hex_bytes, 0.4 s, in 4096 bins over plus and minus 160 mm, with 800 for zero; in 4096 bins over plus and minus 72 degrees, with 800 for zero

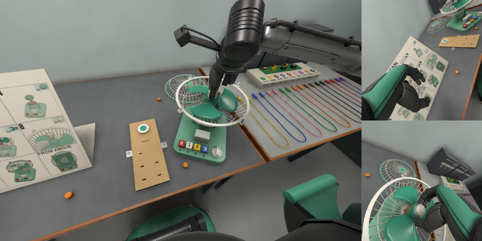R 116 258 332, 0 100 0, 31 0 95, 35, tips 15 22 124, 24 72 125, 6 73 125, -10 41 58, -22 41 53. L -440 201 17, 0 100 0, -28 0 -96, 39, tips 15 -20 124, 24 -74 125, 6 -74 125, -10 -40 66, -21 -39 59. Base. Camera 446, 4 77 63, 100 -5 0

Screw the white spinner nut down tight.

7EF7F98007FC7FF2F39D38008008008008008008008008008017ED8357F77FC82F800800800800800800986800800800800800800800800800800800800800800800800800800
